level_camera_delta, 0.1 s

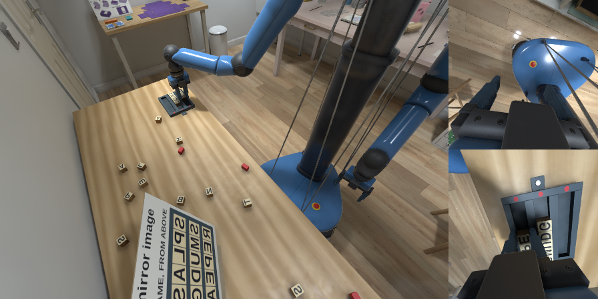R -252 635 890, 1 100 -1, -85 0 -53, 29. L 491 823 422, 0 100 0, -67 0 74, 94. Base. Camera 1448, -4 77 63, 100 6 0

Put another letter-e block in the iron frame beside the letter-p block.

R500500500500500500511 B500500500
